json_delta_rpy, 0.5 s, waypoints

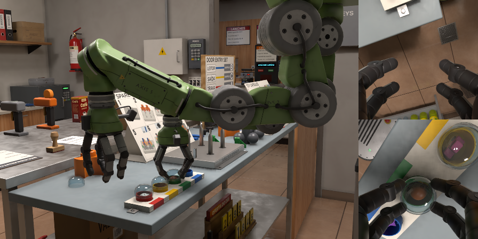R 443 86 905, 0 1 -100, 77 64 1, 32, tips 19 -24 146, 18 24 146, -18 24 146, -18 -25 146. L 441 402 996, 0 0 -100, -94 35 0, 54, tips 19 35 146, 18 -35 147, -18 -34 146, -18 34 146. Base. Camera -114 1048 1241, 48 -86 -15, -88 -48 -2

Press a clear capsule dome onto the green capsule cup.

{"right": {"position": {"x": -0.7, "y": -1.2, "z": -13.9}, "rotation": {"roll": -0.1, "pitch": 0.2, "yaw": 0.0}, "grip": 0.13, "thumb": {"thumb_x": -0.3, "thumb_y": 8.3, "thumb_z": -2.4}, "index": {"index_x": 0.0, "index_y": -12.9, "index_z": -3.6}, "middle": {"middle_x": 0.0, "middle_y": -14.0, "middle_z": -4.3}, "ring": {"ring_x": 0.0, "ring_y": 14.8, "ring_z": -4.3}}, "left": {"position": {"x": 0.2, "y": 0.1, "z": -0.2}, "thumb": {"thumb_x": 0.0, "thumb_y": 0.2, "thumb_z": 0.0}, "index": {"index_x": 0.0, "index_y": 0.1, "index_z": 0.1}, "middle": {"middle_x": 0.0, "middle_y": -0.3, "middle_z": 0.0}, "ring": {"ring_x": 0.0, "ring_y": 0.3, "ring_z": 0.0}}, "base": {"forward": -0.1, "left": 0.0, "turn_left": 0.0}}
